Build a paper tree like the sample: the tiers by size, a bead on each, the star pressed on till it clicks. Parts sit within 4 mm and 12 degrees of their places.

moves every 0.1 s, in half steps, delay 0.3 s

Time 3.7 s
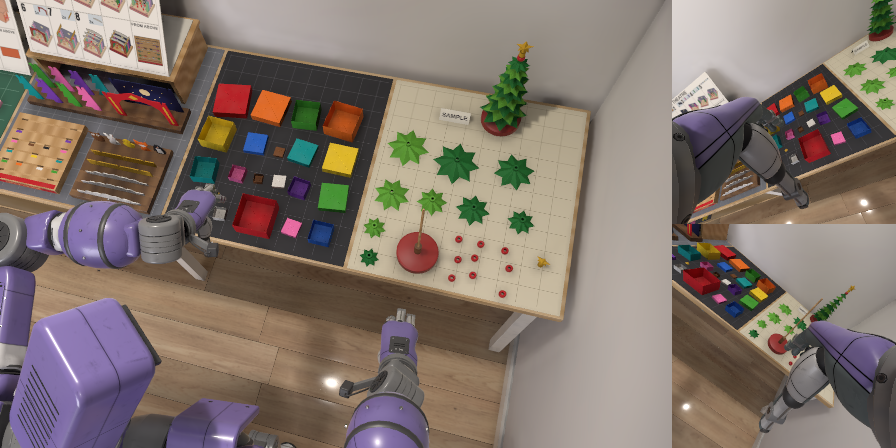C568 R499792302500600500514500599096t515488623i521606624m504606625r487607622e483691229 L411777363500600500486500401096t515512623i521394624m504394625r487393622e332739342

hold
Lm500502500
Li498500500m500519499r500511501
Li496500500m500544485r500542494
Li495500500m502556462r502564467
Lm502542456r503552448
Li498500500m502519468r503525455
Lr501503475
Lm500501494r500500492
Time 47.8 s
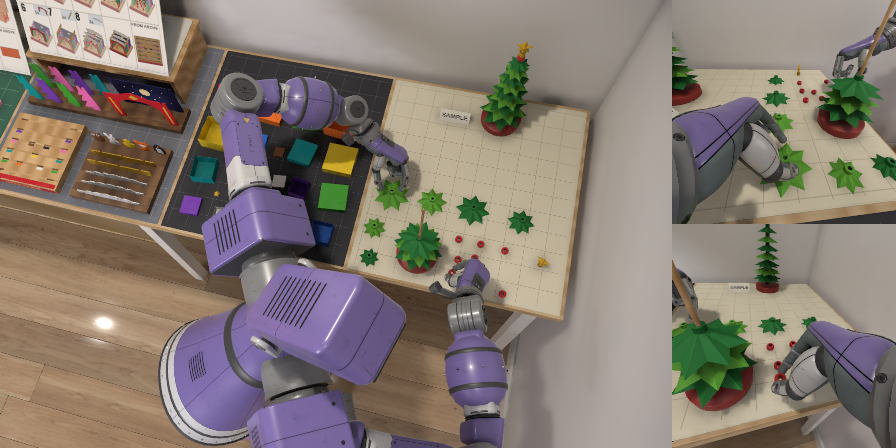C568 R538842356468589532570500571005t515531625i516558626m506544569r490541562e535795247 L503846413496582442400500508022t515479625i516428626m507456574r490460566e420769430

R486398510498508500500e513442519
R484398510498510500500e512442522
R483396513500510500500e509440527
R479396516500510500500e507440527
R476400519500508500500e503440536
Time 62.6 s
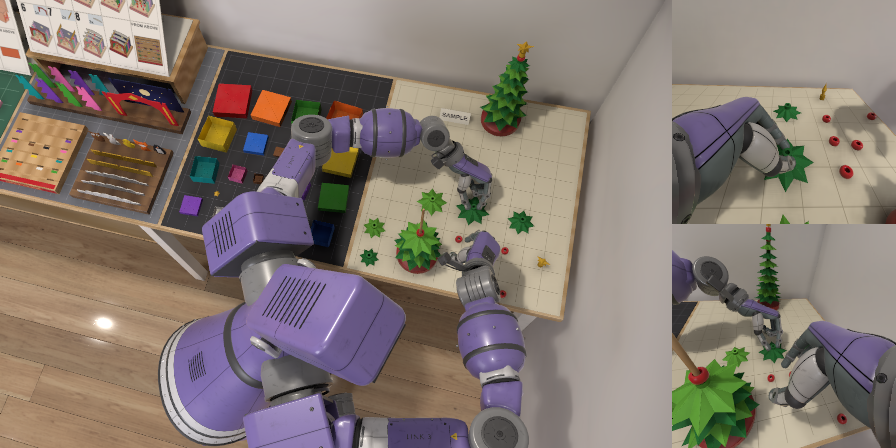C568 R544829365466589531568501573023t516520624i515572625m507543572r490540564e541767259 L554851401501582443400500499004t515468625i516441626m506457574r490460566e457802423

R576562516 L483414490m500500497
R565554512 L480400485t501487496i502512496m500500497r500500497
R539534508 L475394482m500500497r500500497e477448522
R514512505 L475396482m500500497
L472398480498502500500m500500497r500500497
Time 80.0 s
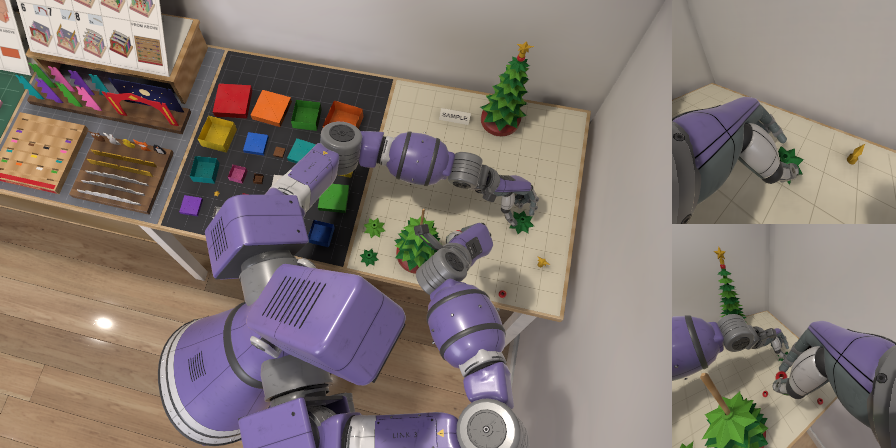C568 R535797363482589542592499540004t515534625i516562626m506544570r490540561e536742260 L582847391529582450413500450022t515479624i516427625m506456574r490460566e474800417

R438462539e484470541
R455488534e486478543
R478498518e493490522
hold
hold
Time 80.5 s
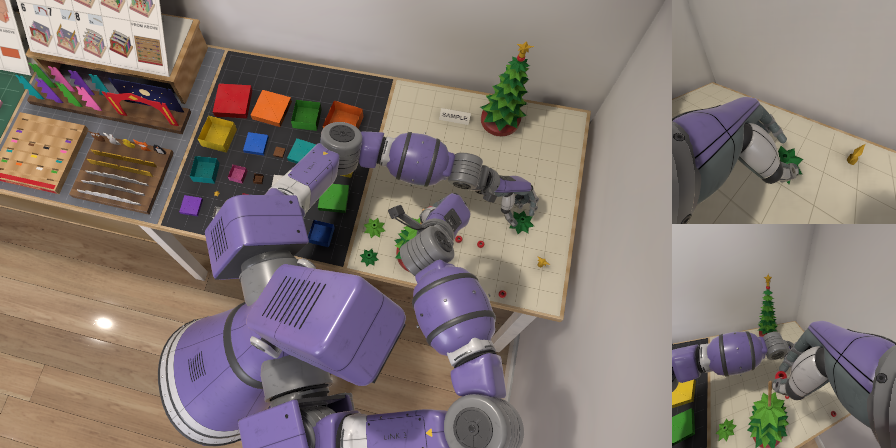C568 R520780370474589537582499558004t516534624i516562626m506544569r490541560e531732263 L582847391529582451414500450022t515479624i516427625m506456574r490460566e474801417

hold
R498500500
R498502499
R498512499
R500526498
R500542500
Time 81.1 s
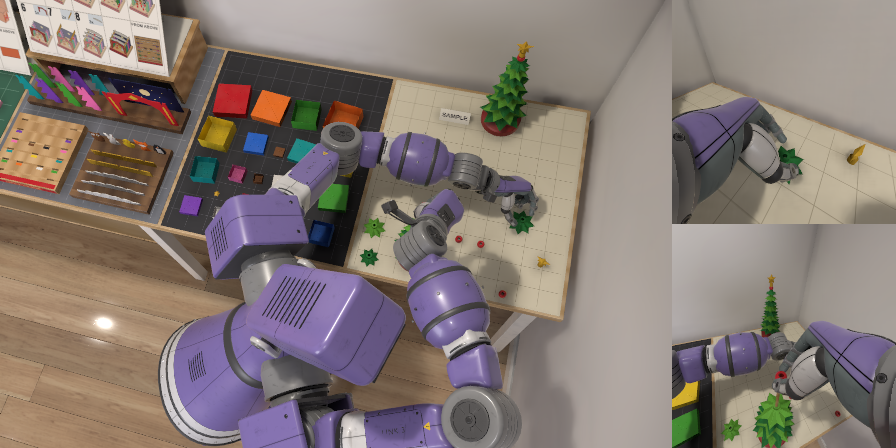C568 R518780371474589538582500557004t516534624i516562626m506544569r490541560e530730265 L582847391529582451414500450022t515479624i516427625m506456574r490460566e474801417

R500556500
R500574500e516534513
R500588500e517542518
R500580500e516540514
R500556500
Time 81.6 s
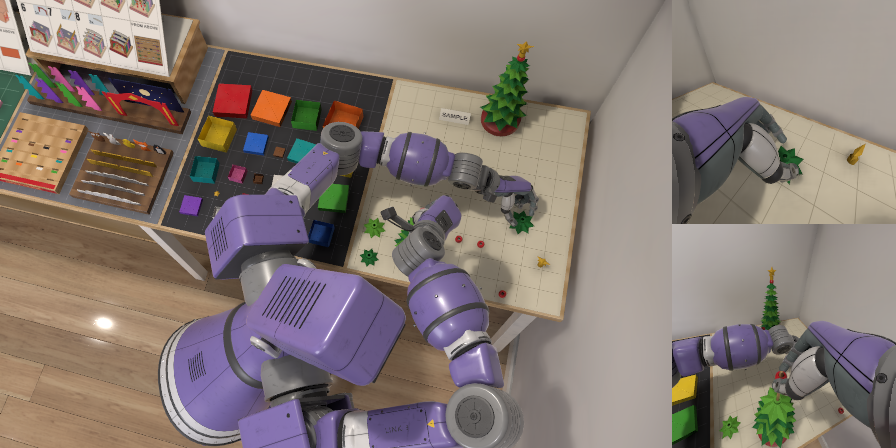C568 R518788371474589538582500557004t516534624i516562626m506544569r490541560e532735266 L582847391529582451414500450022t515479624i516427625m506456574r490460566e474801417

R500530498
L500498500
hold
R500500500
Rt500503500i500496499 L500502502t500498500i500502500
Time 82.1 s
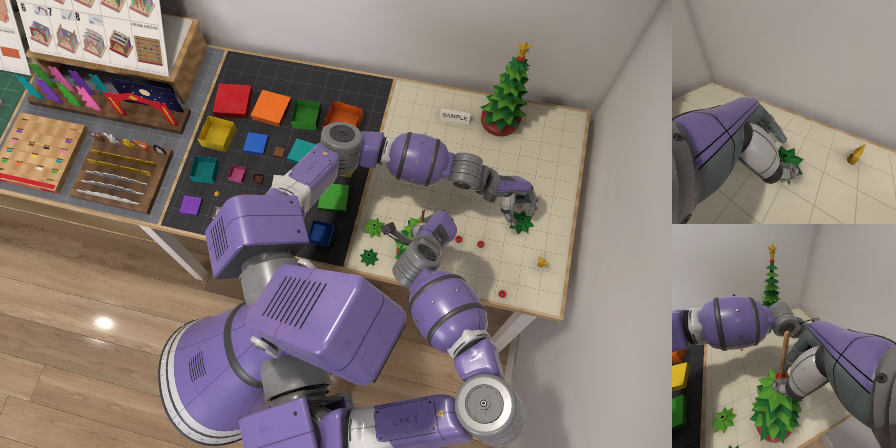C568 R518805371474589538582500558004t516534624i516562626m506544569r490541560e536744270 L582847391529582451414500450022t515479624i516427625m506456574r490460566e474801417

R500500500500498500500t500501500i500499500 L503510503t500495500i500504500
Rt500499500i500501500 L505518505
Ri500502500 L503520503t499496500i499504500
R503500497t500498500i500502500 L502518501t499496500i499504500
R522500482500496500500t500498500i500503500 Li500504500
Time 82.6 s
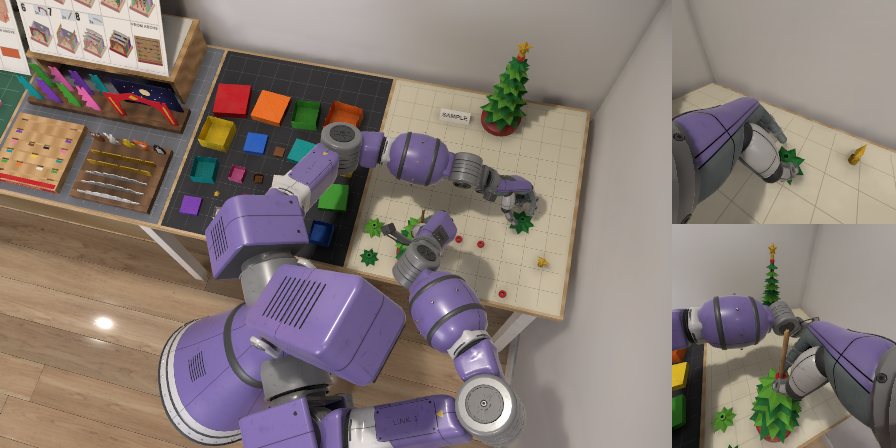C568 R518805371474589538582500558004t516533624i515562626m506544569r490541560e536744269 L583848391529582451414500450021t515478624i516428625m506456574r490460566e474801417

R545502466500492500500t500494500i500505500m500500501r500500501 Lt500496500i500505500
R565522463500484500500t500490500i500508500m500500502r500499503 L500500500t500496500i500505500
R575542470500476500500t499491500r500499504 L500500500t500496500i500505500
R578558482500480500500m500500502r500499504e507528480 Lt500496500i500505500
R574566491500488500500i499501499m500500502 Lt500496500i500505500
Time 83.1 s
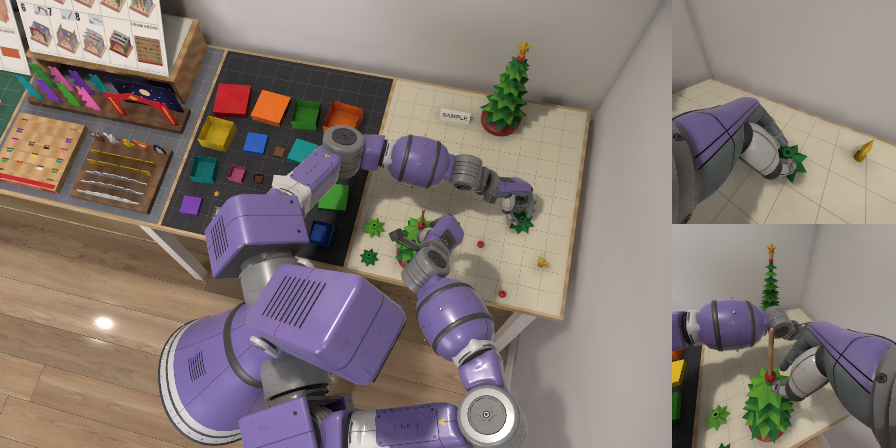C568 R523806367473589537580500560009t516530624i516566626m506544569r490541560e537745264 L583852392529582450414500450011t515471624i515434625m506456574r490460566e474802416

R572568498m500500502r500500502 Lt500496500i501505500
R572570500m500500502 L498496500t500498499i500503499
R569570503m500500502 L489470497t501494498i501507498m500500499r500500498
R567570503e506544525 L480440493t501490496i501510496m500500497r500500497e479470524
R558564502 L466418490500506500500t501493498i501506498
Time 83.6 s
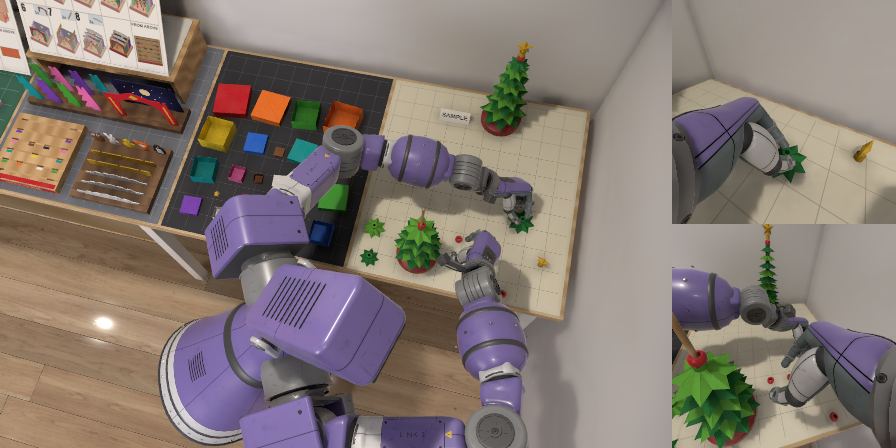C568 R541819362467589532570500571021t515522624i515572625m506544572r490540565e539753258 L583851392529582451414500450004t515467625i515440626m506456574r490460566e474802416

R548552502 L456412489500514500500t501493498i501506498m500500497r500500497
R529532501 L451410486500518500500t501492498i501507498m500500497r500500497
L448410484498520500500t501491498i501509497m500500497
L447410485498522500500t502490497i502510496m500500497r500500497
R500500500 L445408485500524500500t502490497m500500497
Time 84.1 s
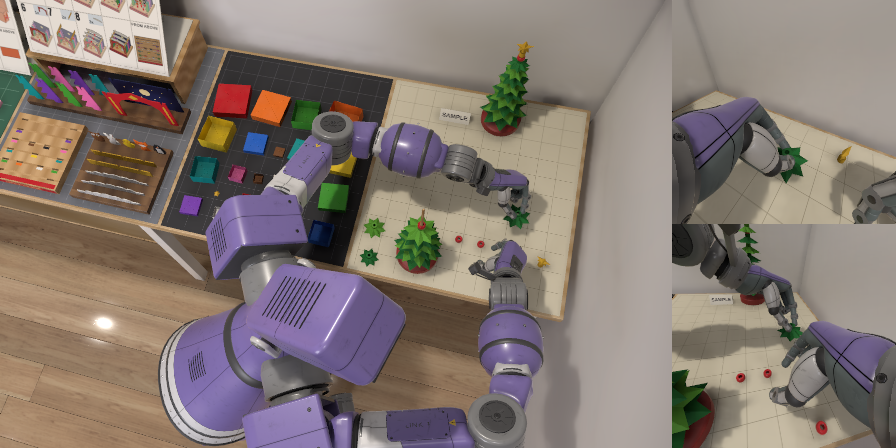C568 R559838363467589532570500571022t515521624i515572625m506544574r490540566e541766263 L576836390527582450412500453003t515466624i516441625m506456571r490460563e468795422

L444412483500524502500m500500497r500499497
L444412483499526502500m500500497e475462515
L444412483498526500500e476462512
L442412482500526500500m500500497r500499498e478468510
L440416482500526500500e479472507
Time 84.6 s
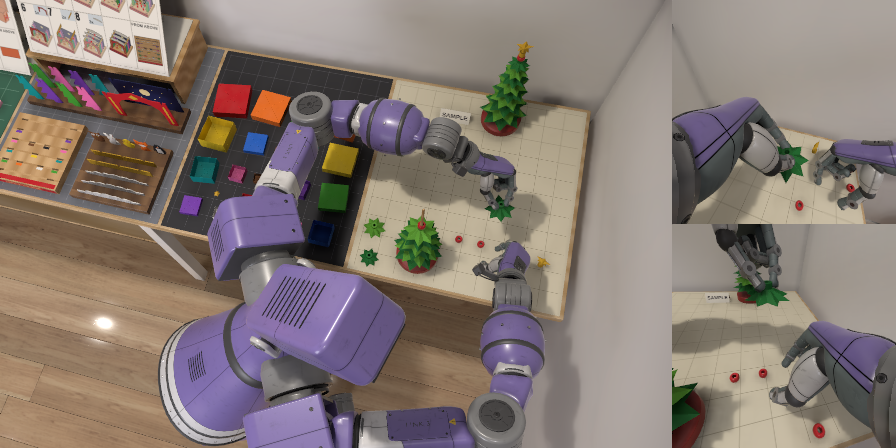C568 R560840363468589532570500571022t515521624i515572625m506544574r490540566e541768264 L562812386517582446404500471002t515466624i516441625m506456567r490459559e459785428

L439418480498524500500e479472507
L435422480498522500500
L431428479500522500500
L421440475500520500500
L414460472499516502500
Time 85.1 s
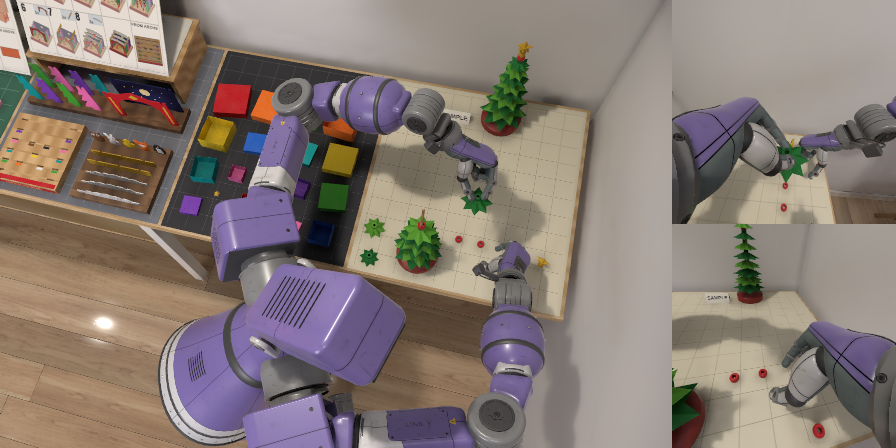C568 R560840363468589532570500571022t515521624i515572625m506544574r490540566e541768264 L545789381504582443400500493002t515466624i516441625m506456563r490458556e452776431

L416486472499510502500
L430508475
L457510486
L486504495
Lt503492498i501508498m500499500r499499500
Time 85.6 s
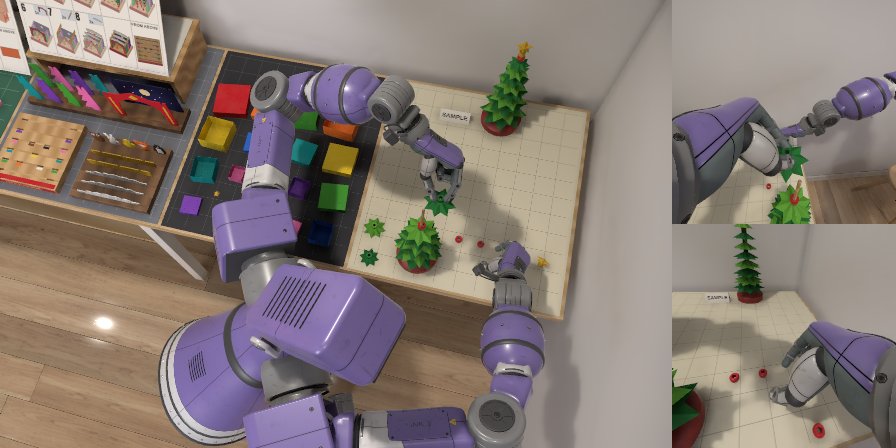C568 R560840363468589532570500571022t515521624i515572625m506544574r490540566e541768264 L524776374496582443400500507002t515466624i516441625m506456563r490458556e441771432

Lt502495499i500505499
L498502500t502496499i500504499m500500502r500500501
L496514501r500501502
L497526503t501496499m500501503r500501503
L499528502
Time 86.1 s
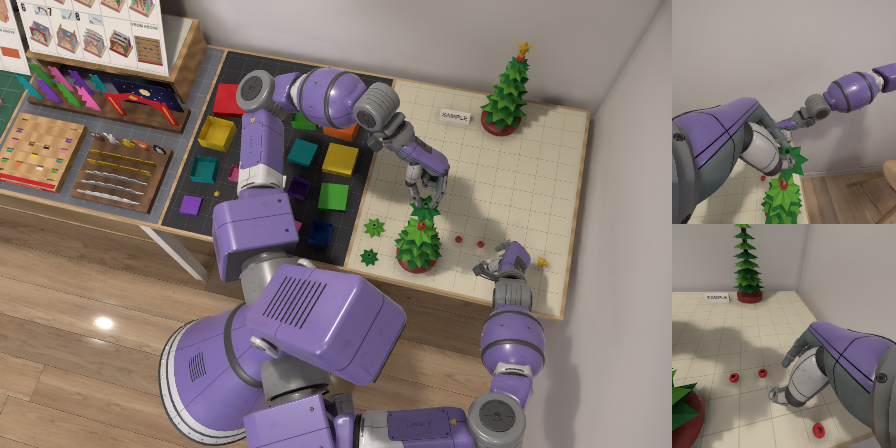C568 R560840363468589532570500571022t515521624i515572625m506544574r490540566e541768264 L519778372495582443400500508003t516466624i516441625m506455563r489457556e435770432

R499498502 L500528500
R494486518 L500538500
R491480535 L500552500
R488506551e496502549 L500566500
R488544551e495534553 L500572500
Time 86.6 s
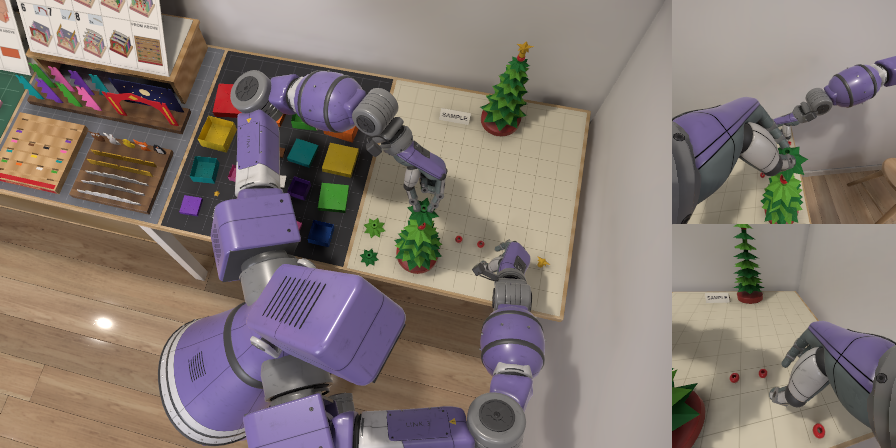C568 R560840363468589532570500571022t515521624i515572625m506544574r490540566e541768264 L518783372495582443400500508003t516466624i516440625m506456566r489458559e432770432

R491562537e494560534 L500562502
R497558519e493552522 L500542500
R500536506 L500522498
hold
hold
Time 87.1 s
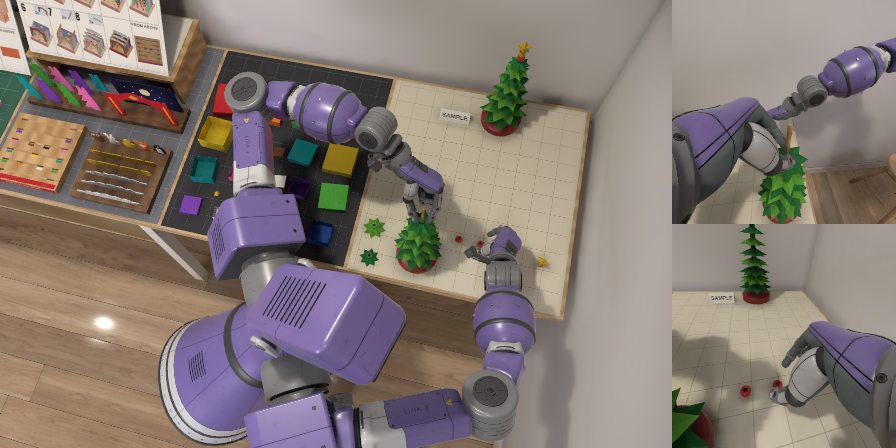C568 R557843374468589532570500571022t515521624i515572625m506544574r490540566e540774274 L518799372495582443400499508003t516466624i516441625m506456566r489458559e428771432

Lt500495499m500500501
R500500500t500503500i500498500 Lt500497499i501504499
R503508503t500505500i500496500 Lt500499500i500501500m500499500
R505518505t500505500 L500500500500498500500t500501500i500499500m500500499
R503522503t500505500i500496500 Lt500501500
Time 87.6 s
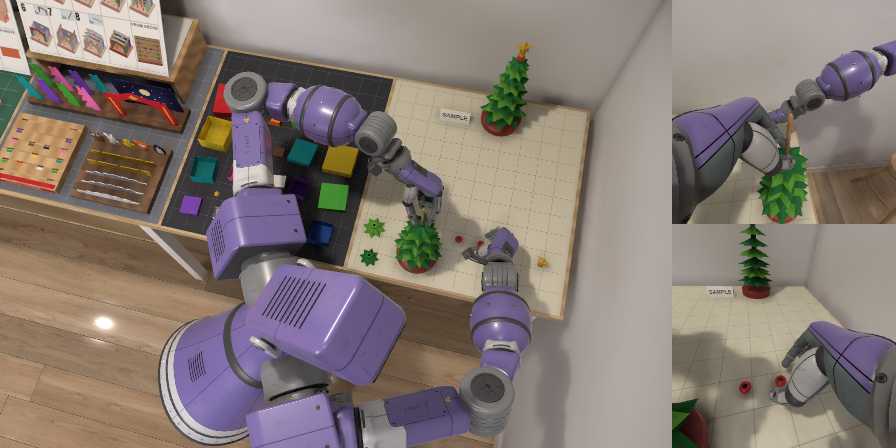C568 R557850375468589532570500571022t515521624i515572625m506544574r490540566e539777276 L518803372495582443400500508003t516466624i516441625m506456566r489458559e427771432

R502518501t500504500i500496500 L500500506t500502500i499498500
R502510501t500504500i500496500 L496496534t500503500i499497500
Rt500504500i500496500 L490498565500502500500t500506500i499494500m500500502r500500501
Rt500504500i500496500 L475520579500508500500t500510500i500490500m500500505r500501504
Rt499504500i500496500 L461548574500514500500i500491500r500501505
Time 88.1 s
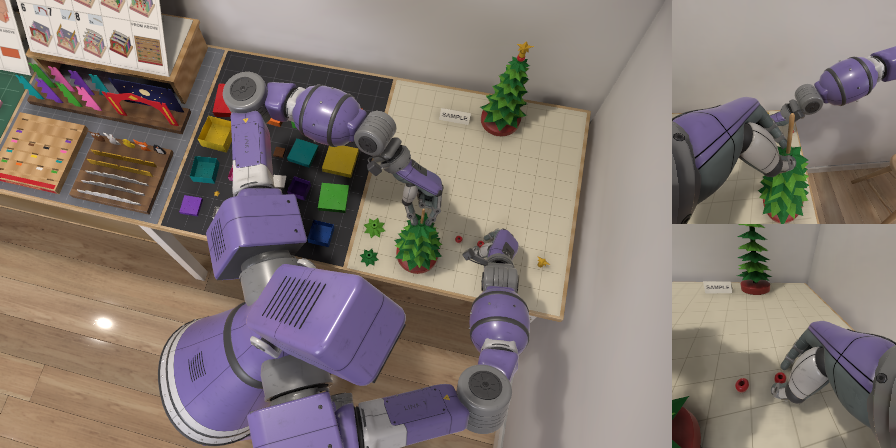C568 R558854376468589532570500571012t515528624i515567625m506544574r490540566e538780277 L518803374496582443400500507006t516468624i516439626m507456566r489458559e427770432

Rt499504500i500496500 L453572558500522500500t499505500m500500505r500501505
Rt499505500i500495500 L447586543500530500500m500501503
Rt500502499i500498499 L447594526500536500500m500500503
R500496500t500505498i501496498m500500498r500500498 L449594511502538500500
R495472497m500500497r500500497 L452596498502538500500r501500501
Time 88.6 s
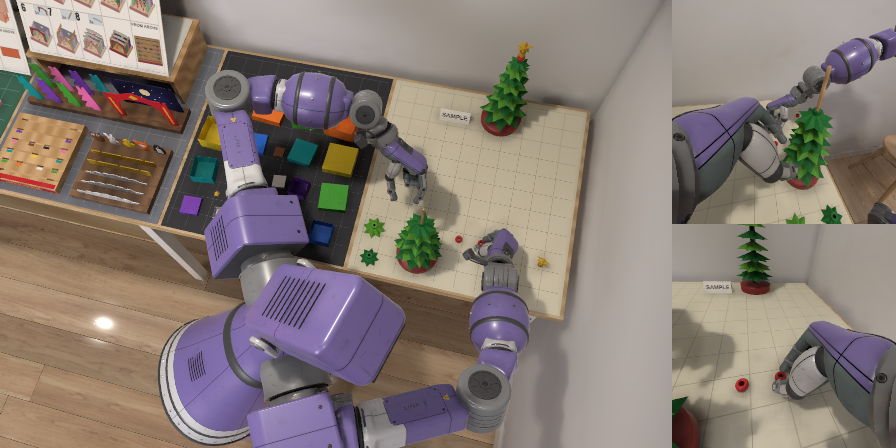C568 R558854376468589532570500571005t515533625i515562626m506544574r490540566e538781277 L508814391488582443402500520021t515478624i515428626m507456572r490459565e418765430

R491442496t500506499i501495499e507448486 L454594489502536500500
R482418492500506500500m500500497r500500497e508426482 L461590485500530500500
R475410490498514500500e505428472 L474576486500520500500
R470406487500520500500e503436470 L485544489502510500500
R468406488500522502500 L495514495
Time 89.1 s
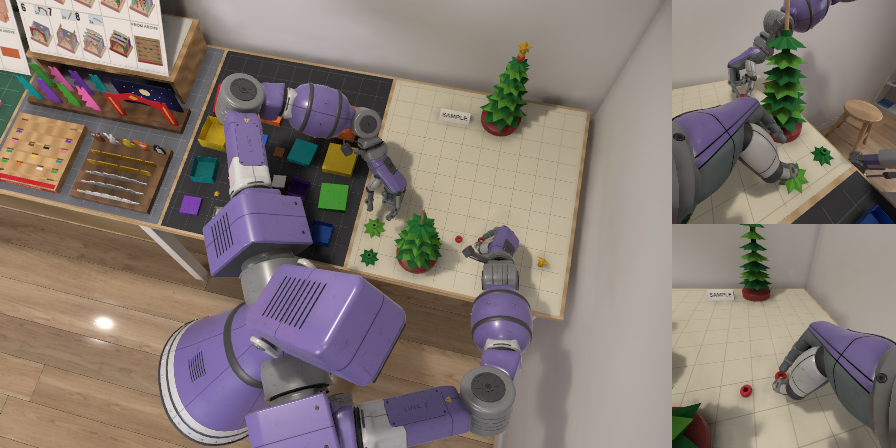C568 R557845375468589533571500570004t515534624i516562625m506544571r490540563e539775276 L494840392471582450414500551021t515478624i515428626m507456574r490459566e422770431

R468406488500516502500m500500498r500501499 L500500500
R466408488500508500500
R464406489e488436478
R464410489e484432486
R463410491
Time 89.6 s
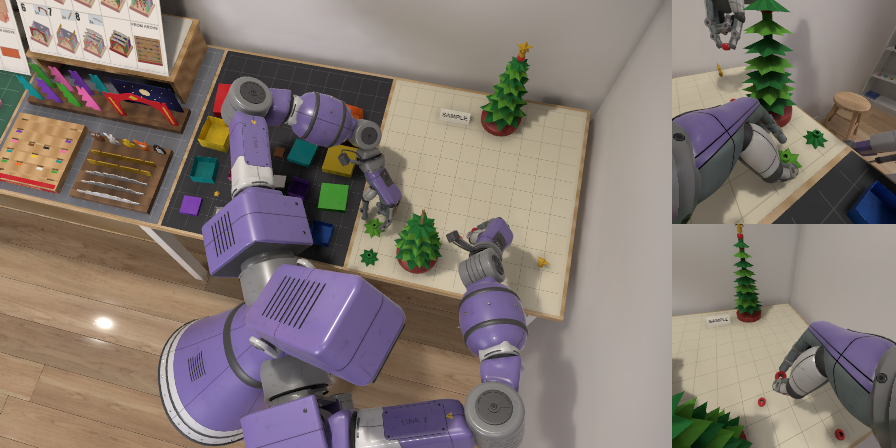C568 R549820372474589537581499558004t515534625i516562625m507544569r490541561e540758268 L491848391468582453418500557021t515478624i515428626m507456574r490459566e425774431

R461408492
R456412491499500502500
R453412493e475444492
R444422500e473446499
R433436505t501506499e475452506
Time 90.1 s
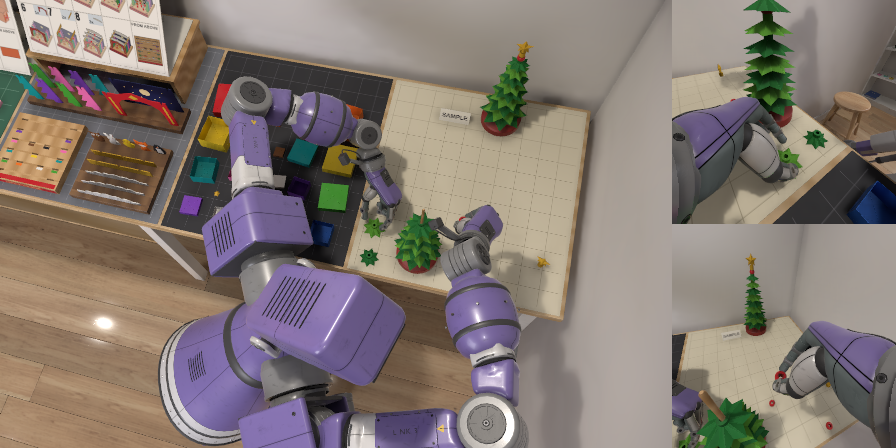C568 R538795369474589538582499558004t515534625i516562625m507544568r490541561e536742262 L492848391468582453418500557021t515478624i515428626m507456574r490459566e425774431

R431466512
R436492514e492486525
R461504510e501504518
R488502503e501504506
hold
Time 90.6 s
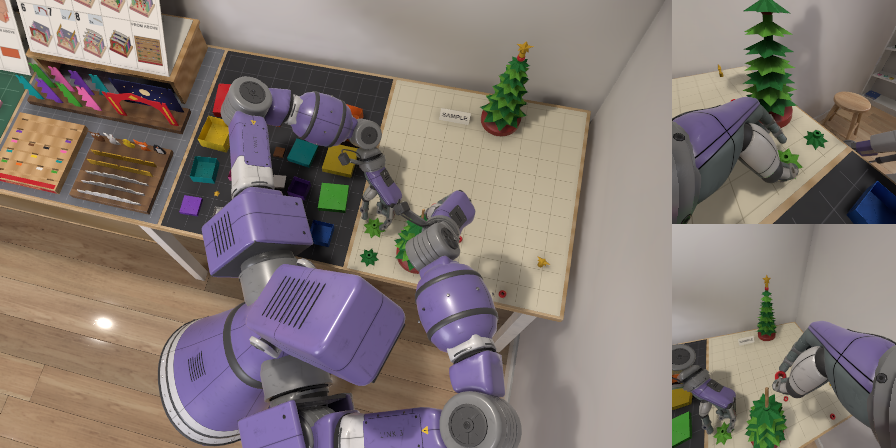C568 R522779370474589537582500558004t515534625i516562625m507544568r490541561e529729263 L491848391468582453418500557021t515478624i515428626m507456574r490459566e425774431

R500500500
hold
R498500499
R497502497
R498510499
R498522500
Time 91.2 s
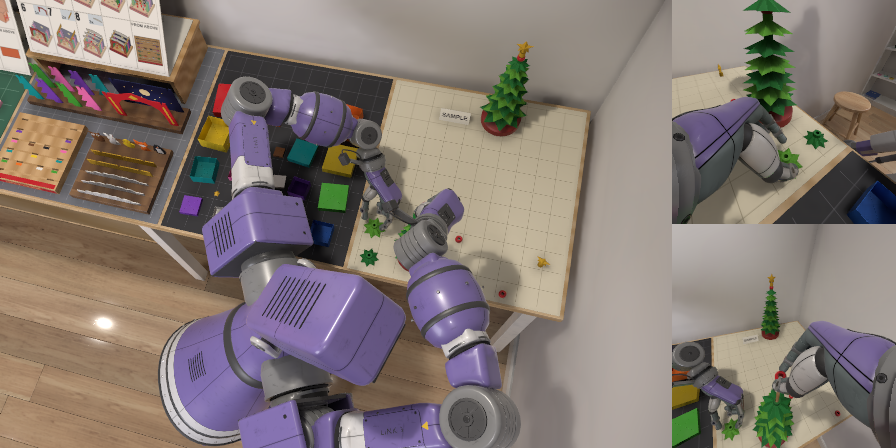C568 R518780371474589537582500558004t515534625i516562625m507544568r490541561e529729265 L491848391468582453418500557021t515478624i515428626m507456574r490459566e424774431

R500532500
R500538500
R500556500
R500568500e514530513
R500562500t502505498e511526512
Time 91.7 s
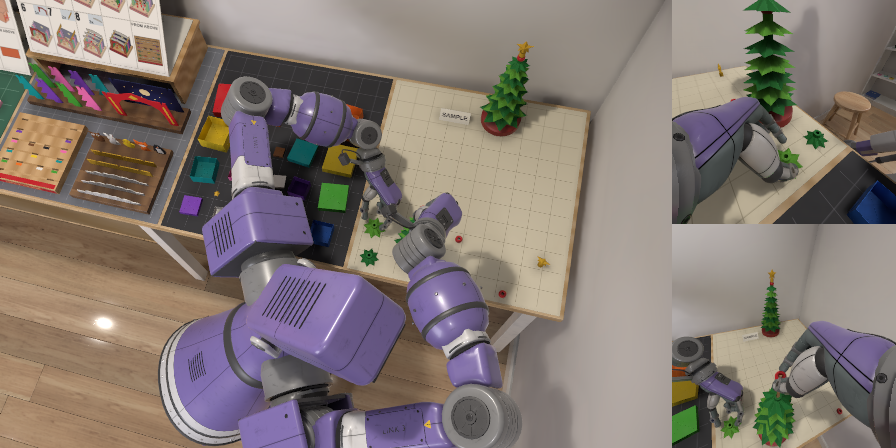C568 R518785371474589537582500558004t515534625i516562625m507544568r490541561e530731266 L491848391468582453418500557021t515478624i515428626m507456574r490459566e424774431

R500544500
R500524500
hold
hold
hold
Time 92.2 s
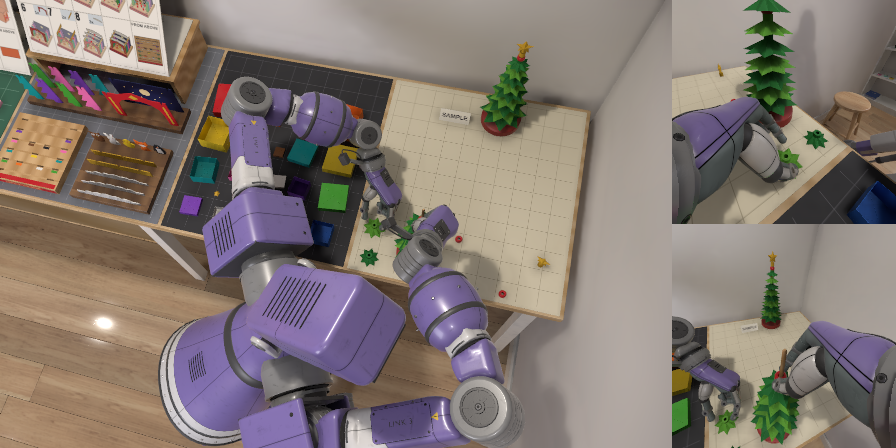C568 R518799371474589537582500558004t517534625i516562625m507544568r490541561e534738268 L492848391468582453418500557021t515478624i515428626m507456574r490459566e424774431

Rt500503499i500497499 L504510499t500495500i500506500
R500500500500498500500t500499500i500499500 L505518497
Ri500501500 L503520497t500495500i500506500
R505500495t500498500i500502500 L502518500t500495500i500506500
R523504476t500498500i500503500 Lt500496500i500506500
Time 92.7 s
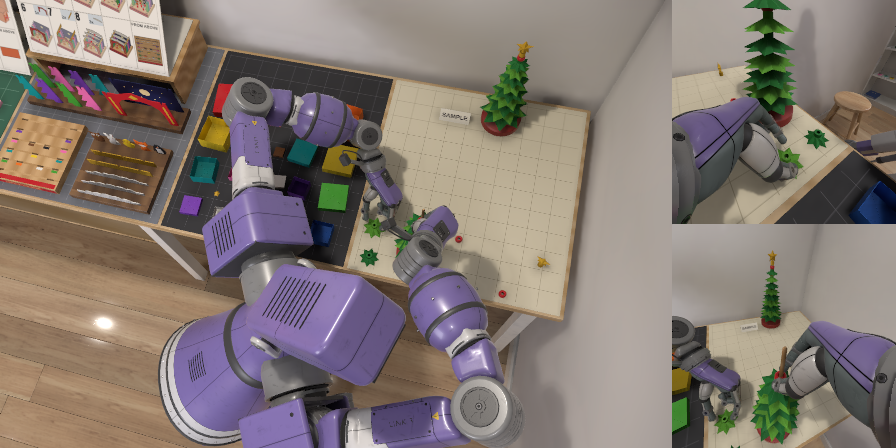C568 R518799371474589537582500558004t517534625i516562625m507544568r490541561e534739269 L492849391468582453418500557018t515476624i515430626m507456574r490459566e425775431

R547512457500502500500t500497500i500503500 Lt500496500i500506500
R563532449t500491500i500508500m500500502r500499502e511526439 Lt500496500i501506500
R572554451500498500500t499490500r500499504e512536441 Lt500495500i501506500
R573568456500486500500i499506500m500500502r500499504e511542446 Lt500495500i501506500
R574576460500476500500m500499504r500500503e508540459 Lt500498499i500503499
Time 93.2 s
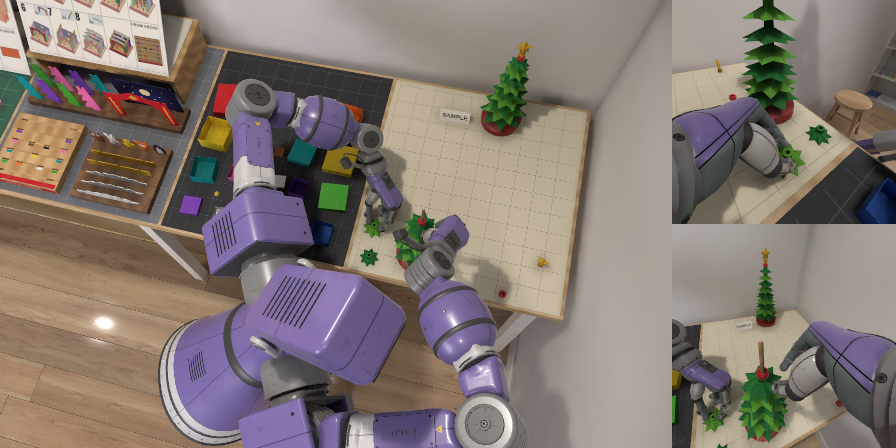C568 R525801364474589537582500558009t516530625i516565626m507544568r490541561e535741262 L492852390468582453418500557007t515470624i515439626m507456574r490459566e426777431

R572576465500478500500m500499504e507536478 Lt500495498i501507497m500500499r500500499
R568578468500484500500m500500502r500500501e507536488 L500496500t501490496i502511495m500500497r500500497
R569582470500490498500m500500502e507534494 L504470501t501488496i502512495
R567582471e509542502 L509440502i502511496m500500497r500500497
R567586471e509568494 L516416504m500500497r500500497
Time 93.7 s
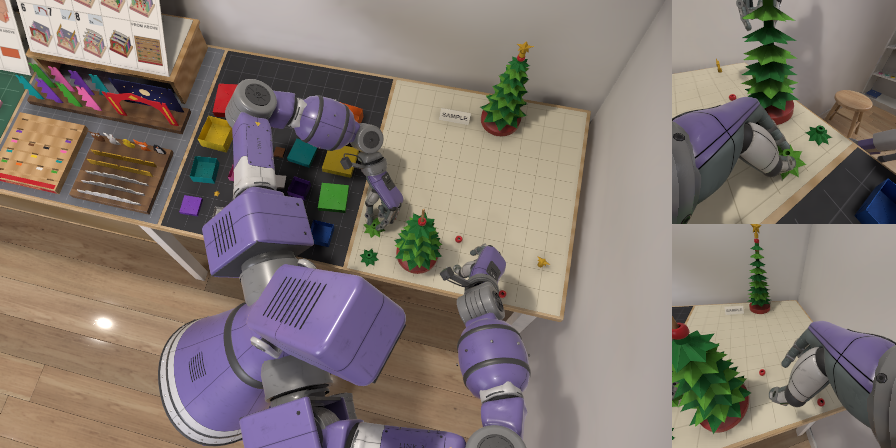C568 R542818354469589533573500568021t516521625i515573626m507543573r490540565e538751250 L492852390468582453418500557004t515468625i516443626m507456574r490459566e426777431

R565584471e507584488 L521406503m500500497
R559576472e501576489 L525404502m500500497r499500497
R550562479e499568494 L526402504
R531532490e498540499 L528402503m500500497r500499497
R509516496e500516502 L529404501498498500500
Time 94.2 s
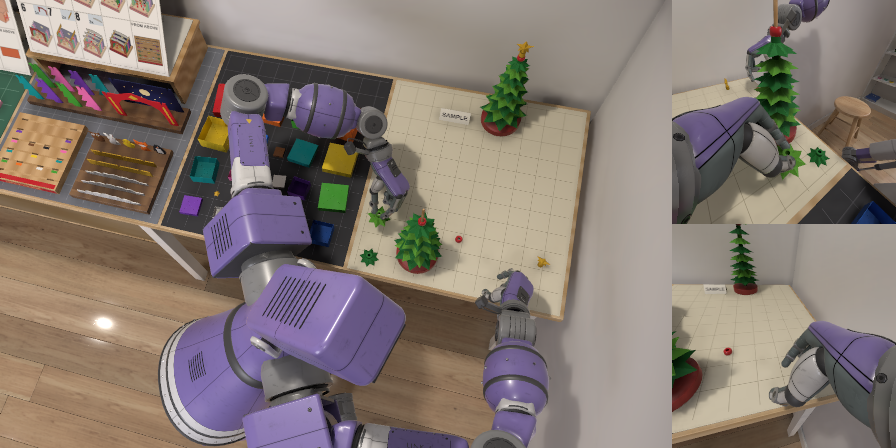C568 R562844345467589532570501571022t516521625i515573626m507543574r490540566e540766249 L496833391468582453418500557002t515467624i517443625m507456568r490459561e424772431

Re500498500 L529404501498490500500
L528406497498480500500m500499497r500499498
L530402494500474500500
L529406491500470500500
L531406484500466500500
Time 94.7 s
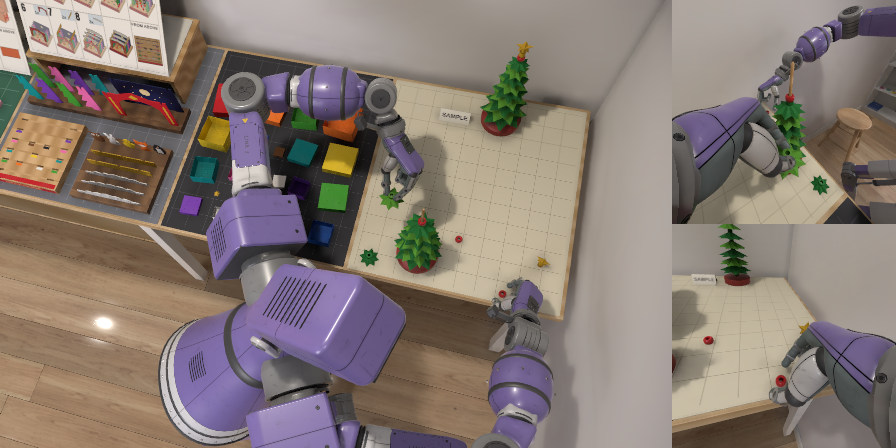C568 R567850343468589532570500571022t516521625i515573626m507543574r490540566e540776248 L504806392470582451415500552003t515467624i517443625m507456565r490458558e425770431

L530410474498466500500
L532426455498468500500
L531446436498468500500e532498504
Re500498500 L527478429500474500500e527496501
L519504435500482498500
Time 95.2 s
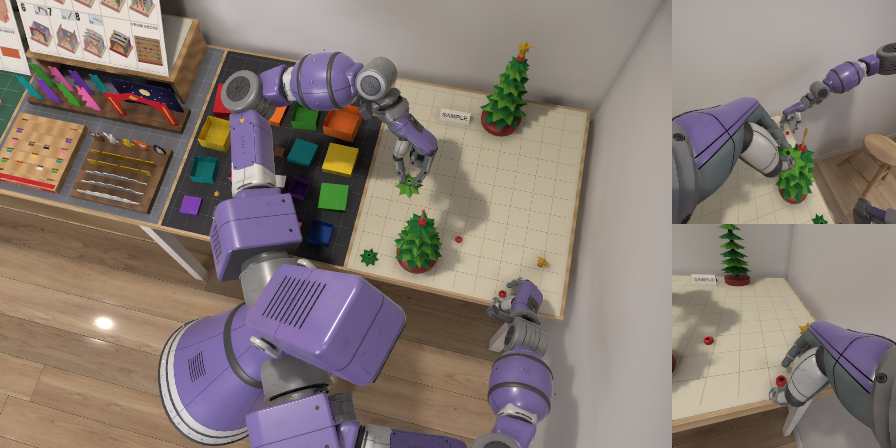C568 R567850343468589532570500571022t516521625i515573626m507543574r490540566e540776248 L513781387485582445403500526003t515467624i517443625m507455563r490458556e427769432

L509510463498490499500
L503504487498496500500
hold
hold
L500502502
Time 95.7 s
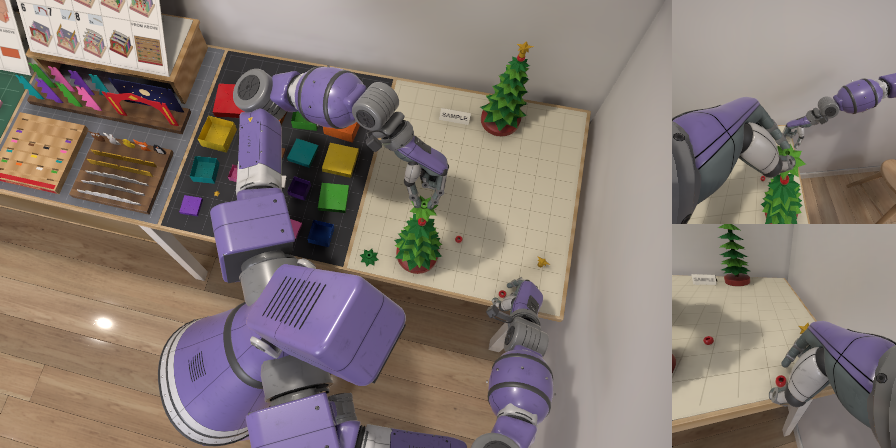C568 R567850343468589532570500571022t516521625i515573626m507543574r490540566e540776248 L518778372495582443400500508003t515467624i517443625m507455563r490458556e434769432

hold
L500508502
L500522502
L500532502
L499530502t502488497i501510497r500499500
L499538502
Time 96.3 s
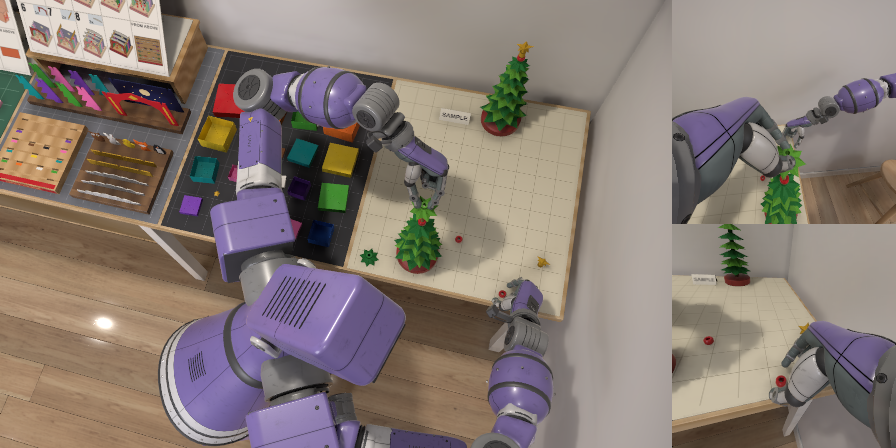C568 R567850343468589532570500571022t516521625i515573626m507543574r490540566e540776248 L518778372495582443400500508003t515467624i517443625m507455563r490458556e434769432

L500554500
L500560500
L500552500
L500536500
hold
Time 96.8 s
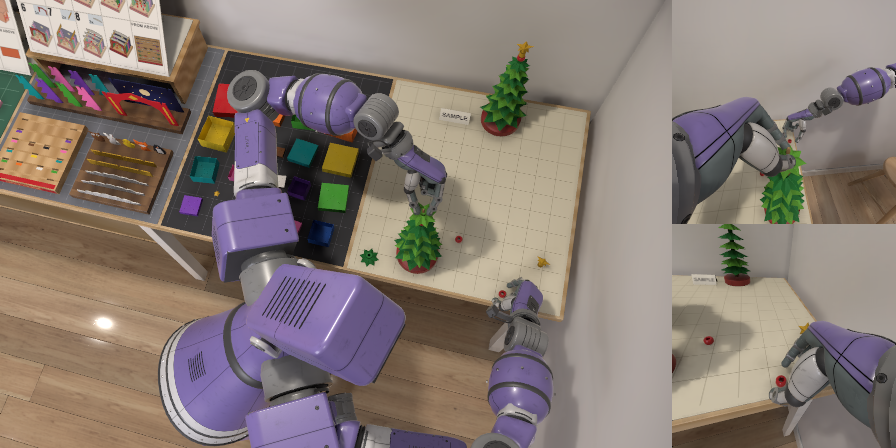C568 R567850343468589532570500571022t516521625i515573626m507543574r490540566e540776248 L518789373495582443400500508003t516466624i516442626m507455563r490457556e430770432

hold
hold
L500502500t500490497i502512496
R502506501t499506500i500494500 Lt500495498i501506498
R505516503 L500500500500498500500t500499500i500499500
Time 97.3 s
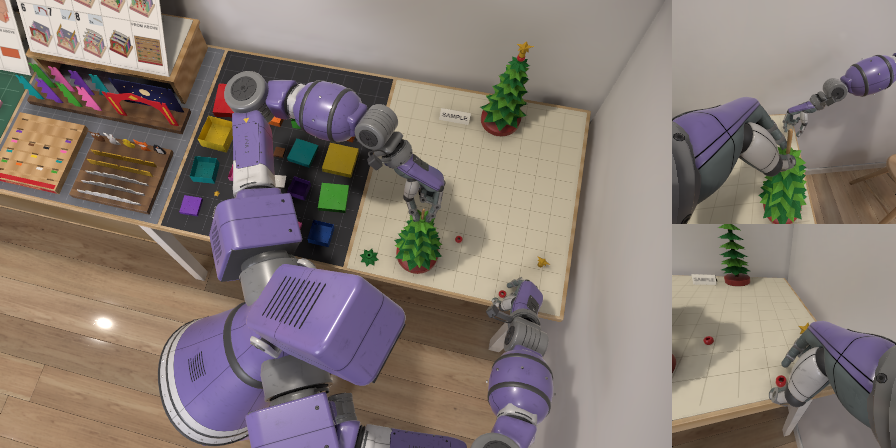C568 R567850343468589532570500571022t516521625i515573626m507543574r490540566e540776248 L518797373495582443400500508003t516466624i516442626m507455563r490457556e428770432

R505522505i500494500 Lt500501500
R503520503t500505500i500494500 Lt500501500i500498500
R502514501t500505500i500494500 L504500515502502500500t500502500i499498500
Rt500505500i500494500 L509498543502506500500t500503500i499497500
Rt500505500i501493500 L519512559502514500500t500508500i499491500m500501504r500502504
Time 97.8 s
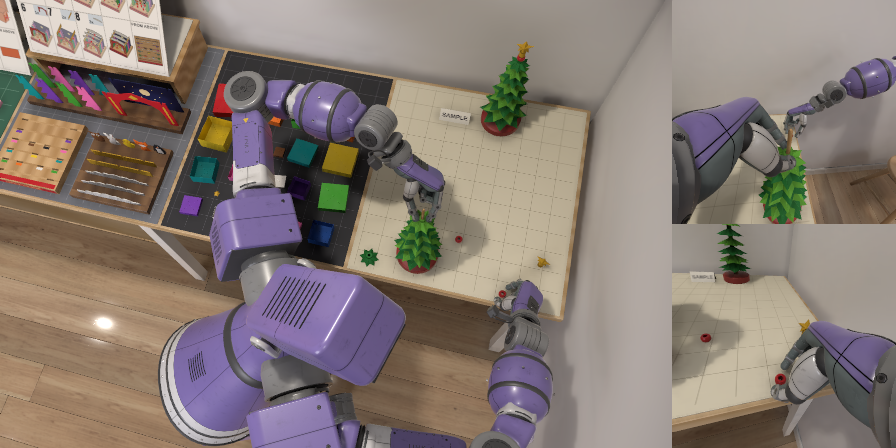C568 R568852344468589532570500571014t515526625i515567626m507543574r490540566e539778249 L518797373496582443400500507005t516468624i516441626m507455563r490457556e428770432

Rt500506500i501493500 L532540562506522499500t500511500i500488500r500501505
Rt500502499i501497499 L541566547508526500500t499507500m500501508r500501505
Rt500506498i501495498m500500498r500500499 L542580526510528499500m499500505r500501505
Rm500500497r500500497 L543588508512530497500m499500506r500501505
Rt499508498i500494498m500500497 L542590495511530495500m500500504r500501504e570534492
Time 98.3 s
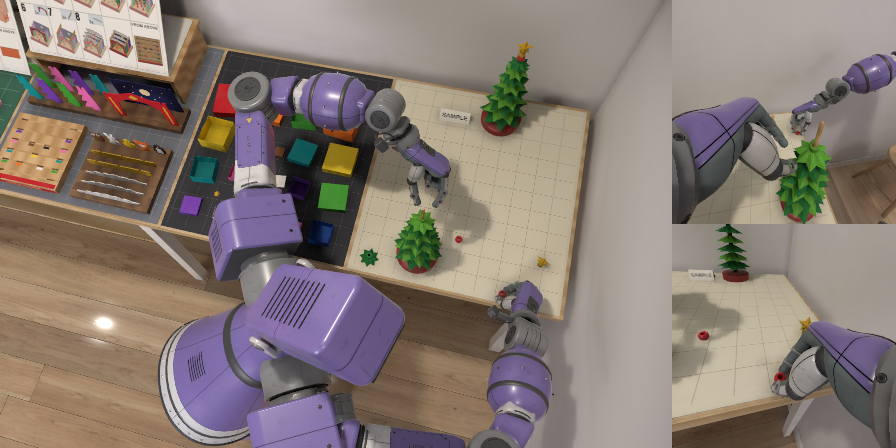C568 R568854344468589532570500571006t515531625i515560626m507543574r490540566e539780250 L521799382492583445401500515013t516473624i515435626m507456565r490458558e431772432

R495486503m500500497r500500497 L540592488509528496500m500500502e569534488
R487454505 L539590484507524496500m500500502
R476424512t501507499i501494499m500500497r500501498e503430497 L539590482505516497500
R463410518e500412502 L538590480
R455408524500502500500 L534584481
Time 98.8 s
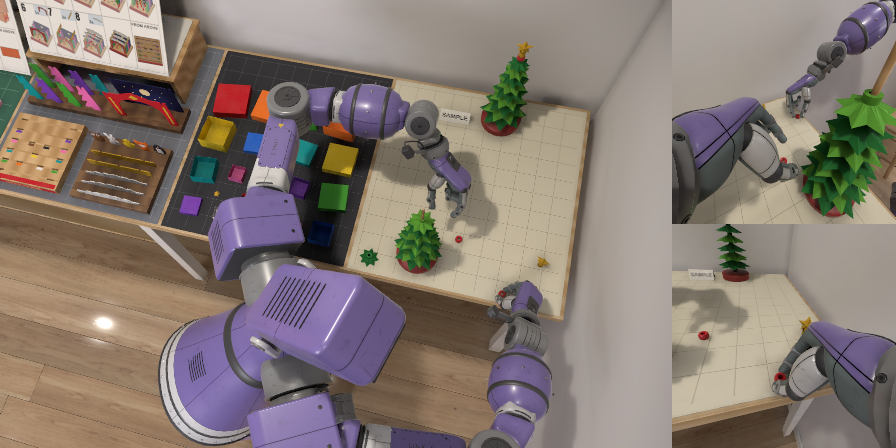C568 R568854344468589532570500571005t515531625i516559626m507543572r490540563e540779250 L532822387480587456409500541022t515479624i515427626m506457573r490459565e449782431

R451408525500504502500 L529576484
R448408524500506502500 L520552491
R448410524500506500500e486434502 L509520496
R448410524500506500500e483434506
R447412526500508502500e482440511 L500500500
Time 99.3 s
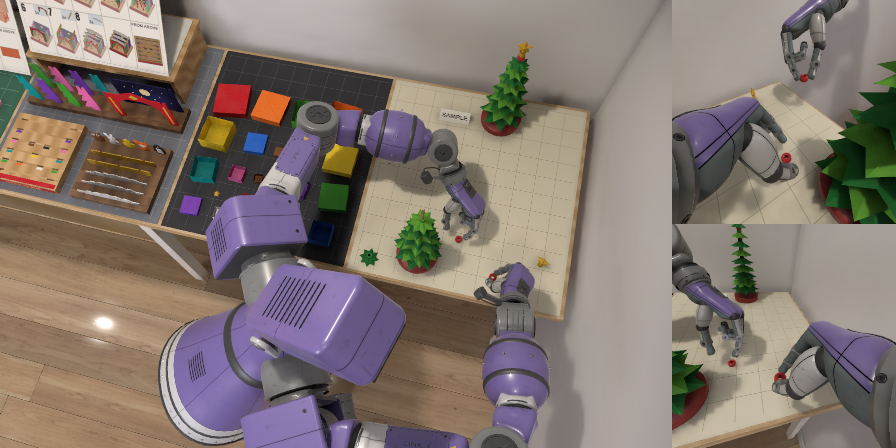C568 R558830349469589533571500570004t515532625i516560626m507543568r490541561e539757250 L543847382477589460413500550022t515479624i515427626m506457574r490459566e462793425

R445412527500508502500e480442511 L500500500
R446414524498508500500e479444514
R445414527498506500500e475442517
R441414529500506502500e479456516
R440418532500506502500e487472520
